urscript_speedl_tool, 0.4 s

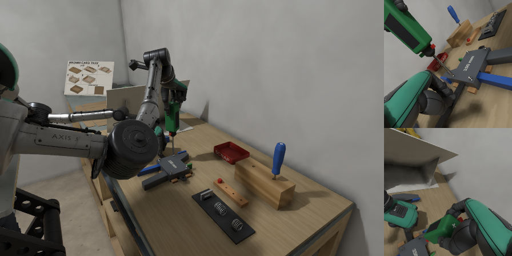R -74 268 782, 1 100 1, 38 -1 92, 36, tips 16 20 124, 23 71 126, 6 70 125, -10 43 56, -22 42 51. L -134 465 817, 27 96 -2, -96 27 9, 0, tips 15 -48 122, 24 -51 126, 5 -48 124, -10 -43 56, -22 -42 51. Base. Camera 508, 0 40 92, 100 0 0

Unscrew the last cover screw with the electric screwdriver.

speedl(in_tool([0.004, 0.003, 0.029, 0.00, 0.00, 0.00]), a=5) # right
rq_move(199) # right
set_thumb([0.000, 0.000, 0.000]) # right
set_index([0.000, 0.000, 0.000]) # right
set_middle([0.000, 0.000, 0.000]) # right
set_ring([0.000, 0.000, 0.000]) # right
set_little([0.000, 0.000, 0.000]) # right
speedl(in_tool([0.000, 0.000, 0.000, 0.00, 0.00, 0.00]), a=5) # left
rq_move(255) # left
set_thumb([0.000, 0.000, 0.000]) # left
set_index([0.000, 0.000, 0.000]) # left
set_middle([0.000, 0.000, 0.000]) # left
set_ring([0.000, 0.000, 0.000]) # left
set_little([0.000, 0.000, 0.000]) # left
set_base([0.000, 0.000, 0.000])
